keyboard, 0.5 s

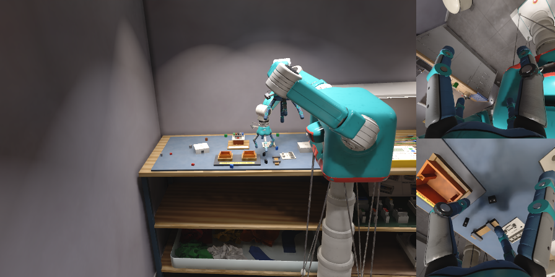R 276 776 1778, 1 100 0, 100 -1 -3, 64, tips 0 -44 123, 96 0 108, 0 33 123, -95 0 110. L 280 438 1285, -6 87 -49, 10 50 86, 126, tips 0 73 123, 73 0 123, 0 -73 123, -73 0 123. Base. Camera 864, -3 37 93, 100 7 0

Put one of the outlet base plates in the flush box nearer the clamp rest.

R> d79 f5 w1 q1 x25 thumb 0 9 -1 middle 0 -6 -1
